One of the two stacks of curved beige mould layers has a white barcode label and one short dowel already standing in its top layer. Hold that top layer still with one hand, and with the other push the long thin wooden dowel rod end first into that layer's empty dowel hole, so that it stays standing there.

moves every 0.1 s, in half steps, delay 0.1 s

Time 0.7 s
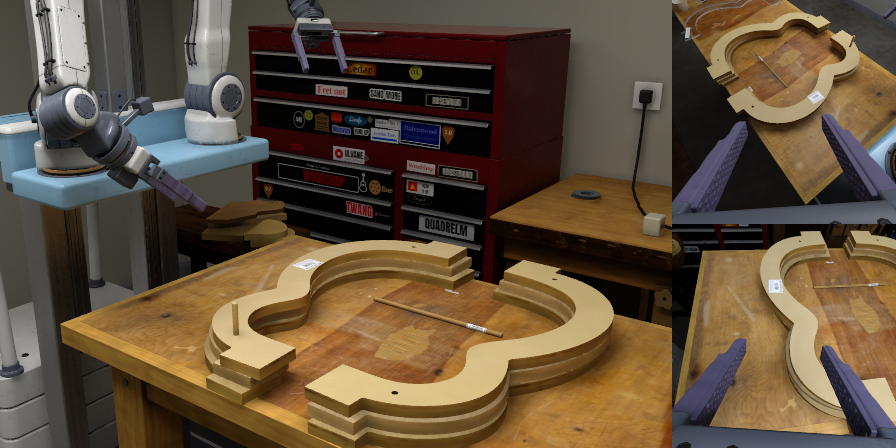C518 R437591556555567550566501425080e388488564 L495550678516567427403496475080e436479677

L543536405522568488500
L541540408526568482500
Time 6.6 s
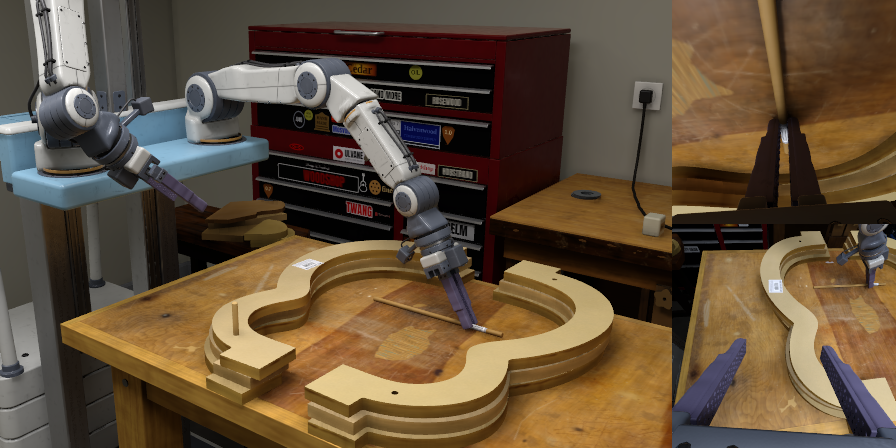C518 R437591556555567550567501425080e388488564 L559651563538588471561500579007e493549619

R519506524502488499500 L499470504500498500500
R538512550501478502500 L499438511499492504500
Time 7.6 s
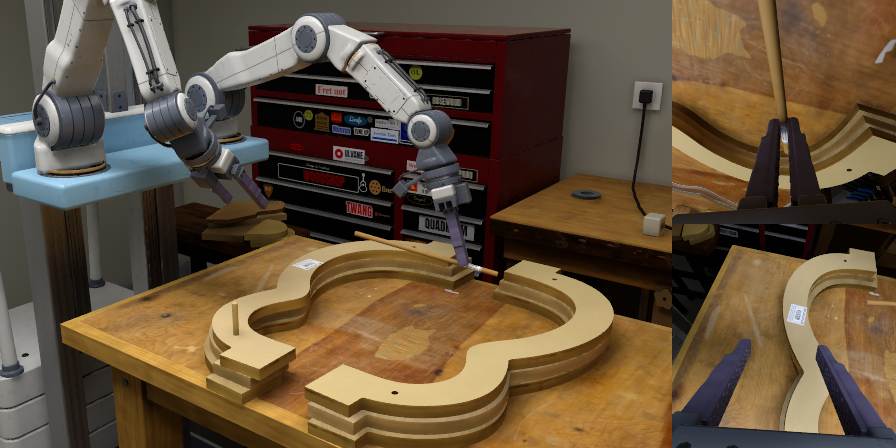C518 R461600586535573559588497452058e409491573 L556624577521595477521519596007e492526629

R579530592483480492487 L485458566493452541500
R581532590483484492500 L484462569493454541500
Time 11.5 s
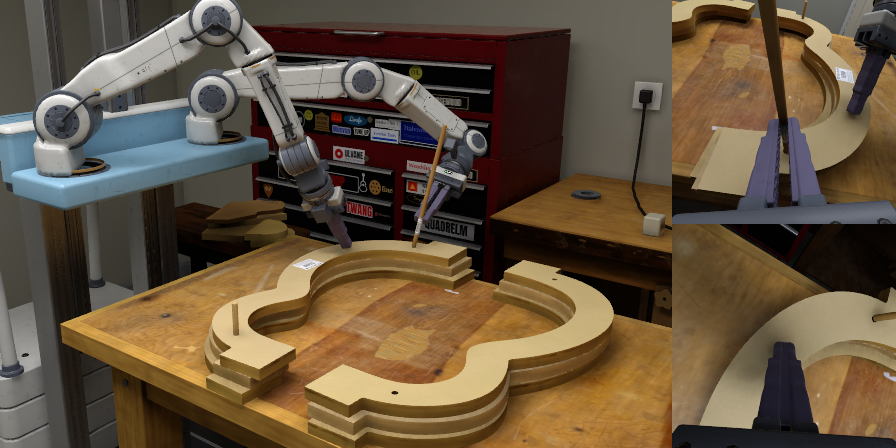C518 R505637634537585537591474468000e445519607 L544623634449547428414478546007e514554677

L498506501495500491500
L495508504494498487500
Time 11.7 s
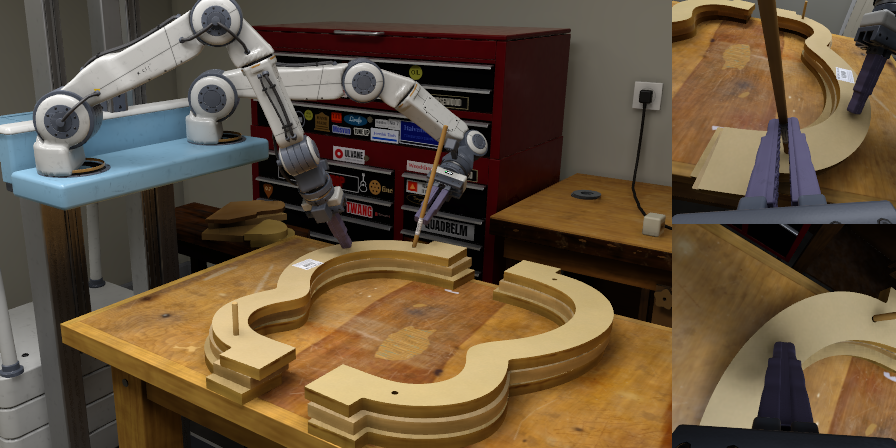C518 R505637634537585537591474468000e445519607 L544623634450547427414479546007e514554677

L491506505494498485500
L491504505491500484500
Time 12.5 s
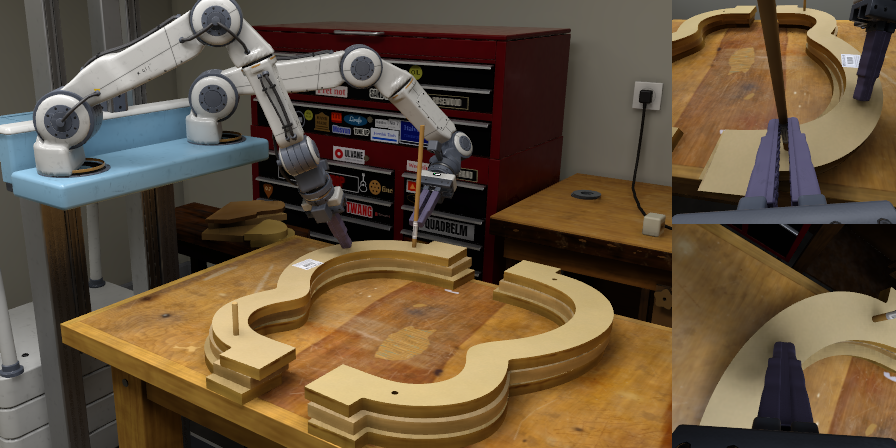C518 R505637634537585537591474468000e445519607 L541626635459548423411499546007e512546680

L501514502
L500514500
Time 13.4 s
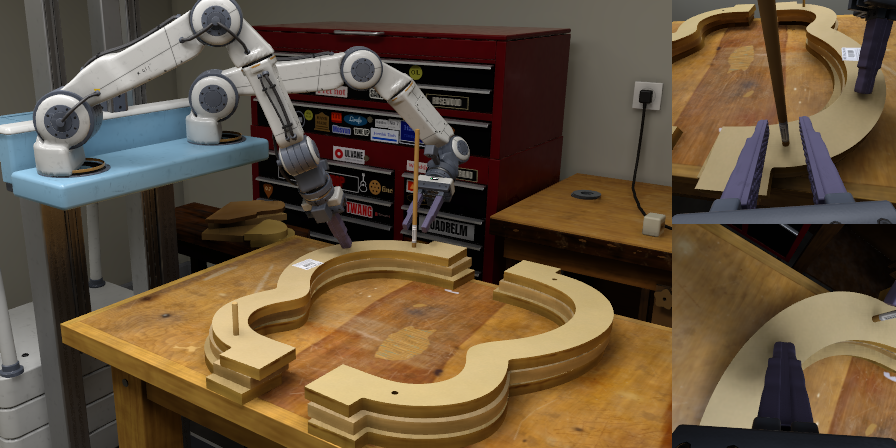C518 R505637634537585537591474468000e445519607 L541628636459548422412500547056e513548680

hold
R500506500 L502500501500500500510
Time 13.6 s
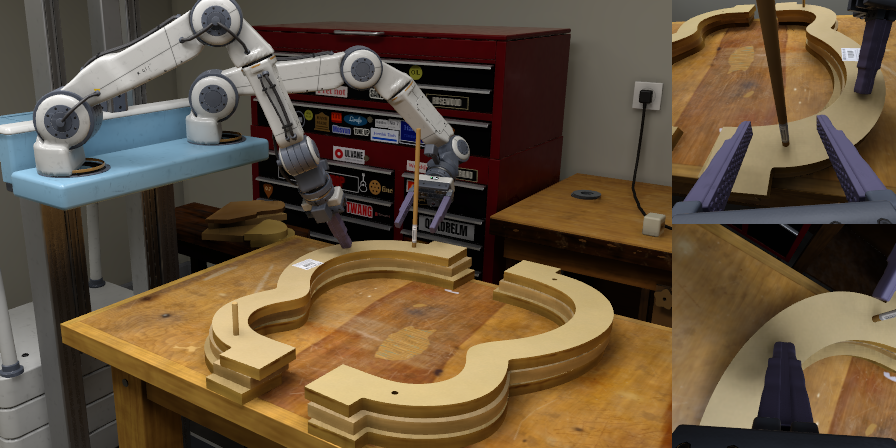C518 R505637634537585537591474468000e445519607 L541627636459548422412500547070e513547680

R498490499 L507494511
R497468497500500500530 L513486523
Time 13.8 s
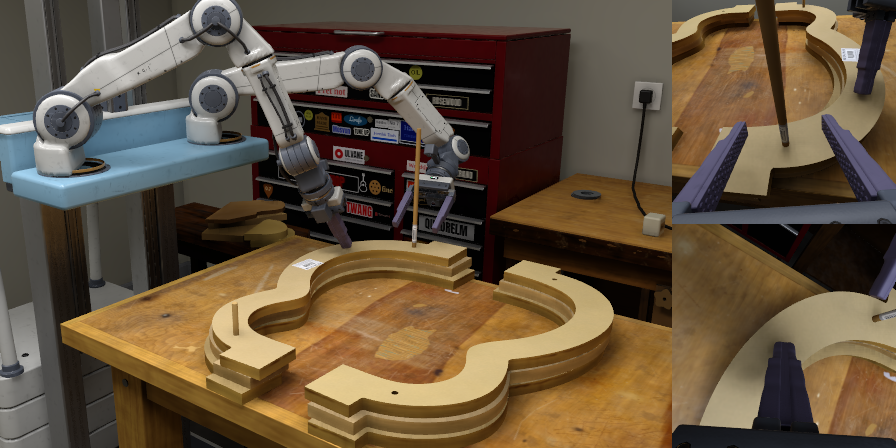C518 R505637634537585537591474468000e445519607 L541627636459548422412500547080e513548681

R492436492 L523472546
R483412484500500500540 L534458563
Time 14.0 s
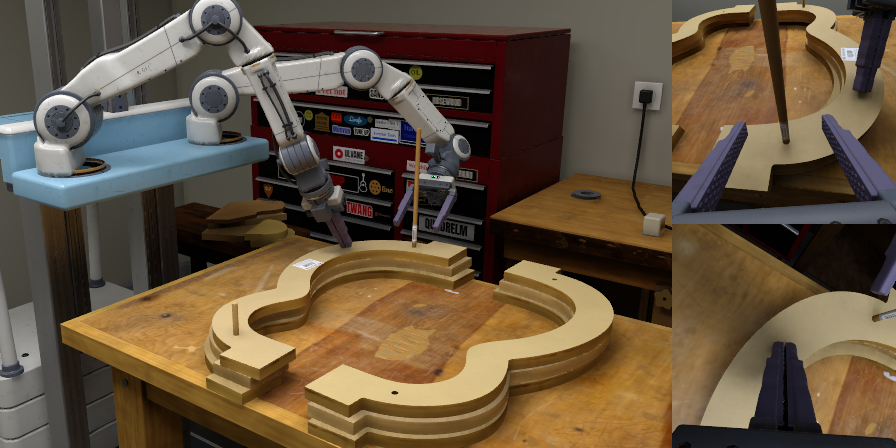C518 R505634633537585537591474468029e443515606 L542626638459548422411500547080e512548682

R475398476500500500530 L542450580
R469394471500500500524 L544448585
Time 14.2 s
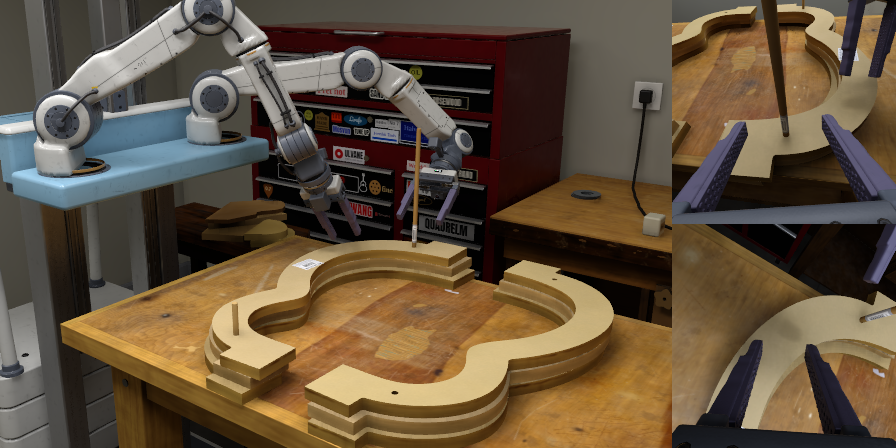C518 R503627632537585537591474468060e438509605 L545623644459548422411500547080e512549686

R472406472 L540452576
R475424476 L531462562
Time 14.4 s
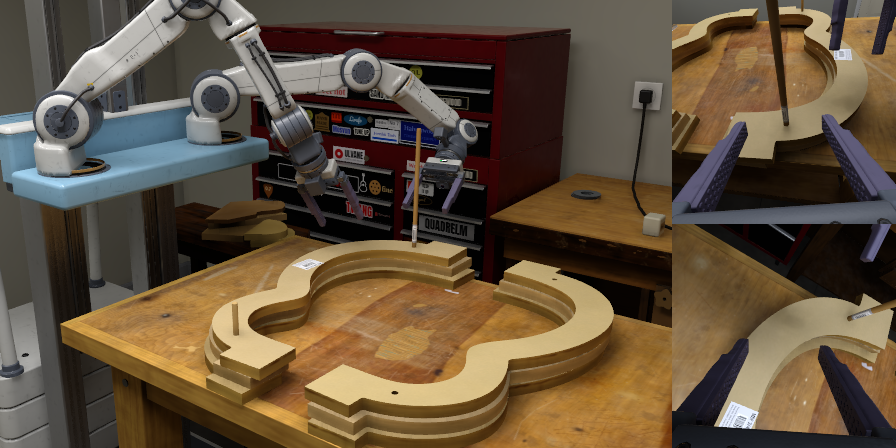C518 R501617630538585537591473468080e432502603 L549618651459548422412500547080e512552689

R484454486 L519476538
R492478492 L510488520
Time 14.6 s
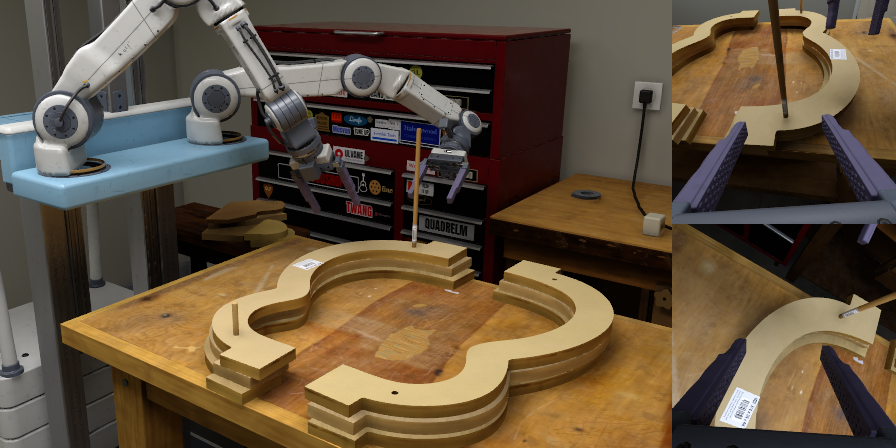C518 R499611628538585537591473468080e428499602 L551615656459548423412500547080e512555691

hold
hold
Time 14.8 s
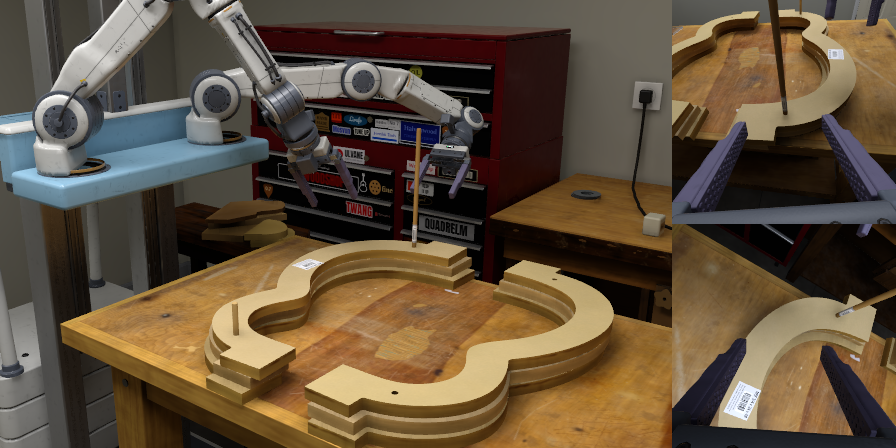C518 R498610627538585537591474468080e428498602 L552614657459548423412500547080e512556692

hold
hold
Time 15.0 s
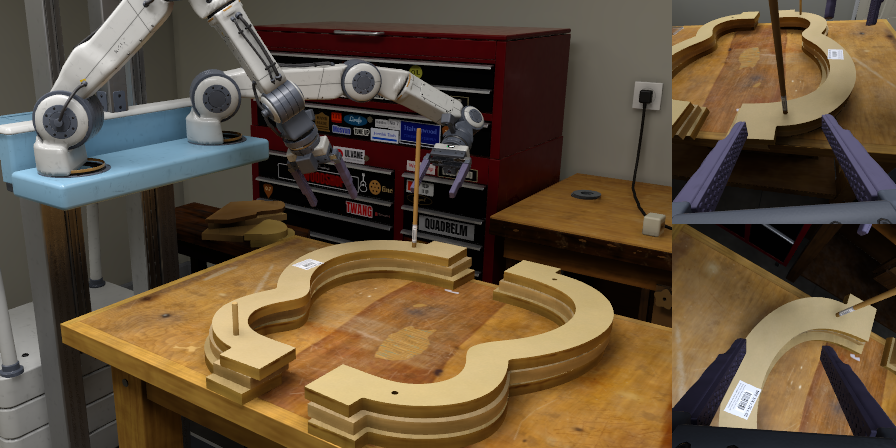C518 R498610627537585537591474468080e428498602 L552614657459548423412500547080e512556692

hold
hold
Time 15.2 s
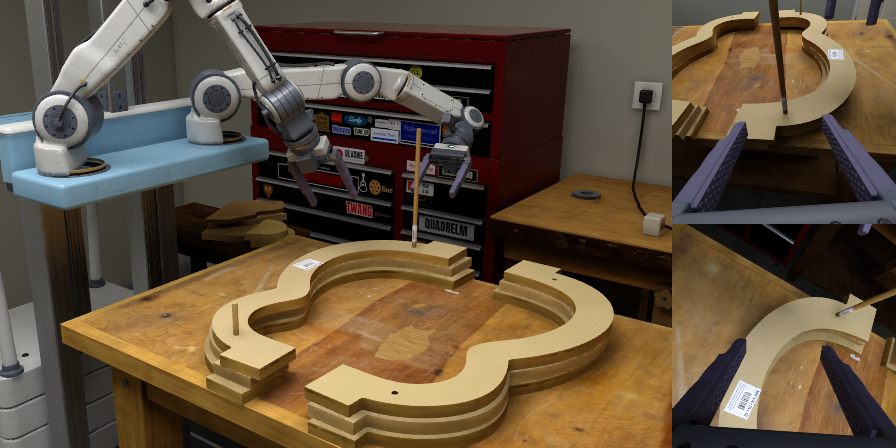C518 R498610627537585537591474468080e428498602 L552614657459548422412500547080e512556692

hold
hold
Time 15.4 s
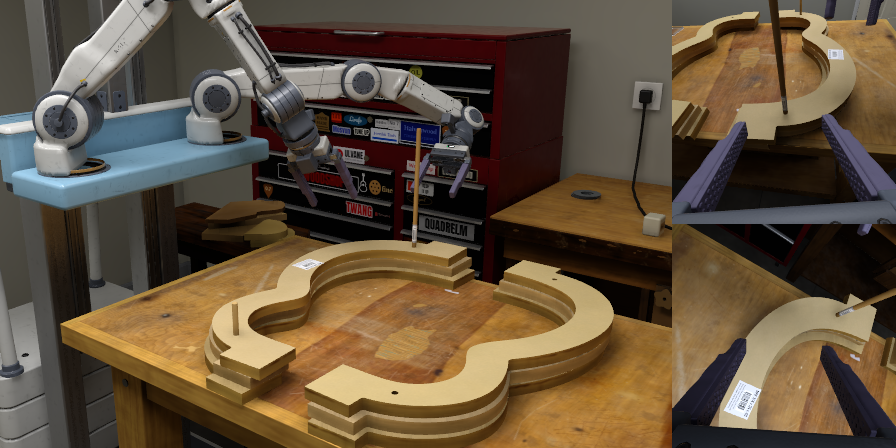C518 R498610627537585537591474468080e428498602 L552614657459548422412500547080e512556692

hold
hold
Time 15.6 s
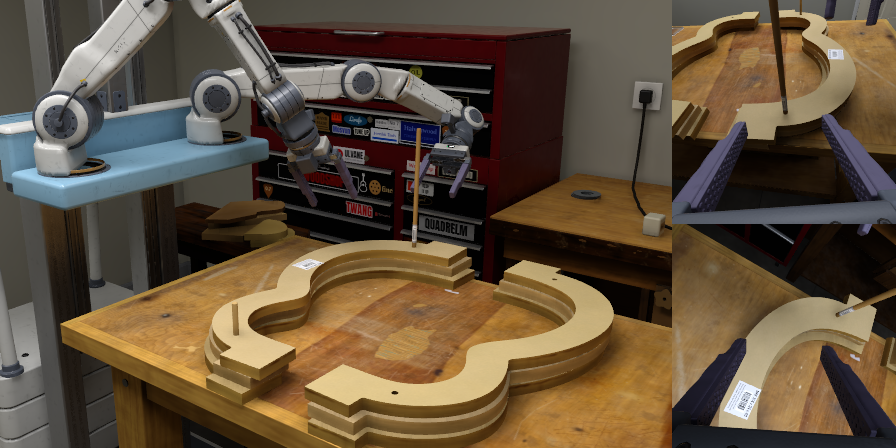C518 R498610627537585537591474468080e428498602 L552614657459548422412500547080e512556692

done
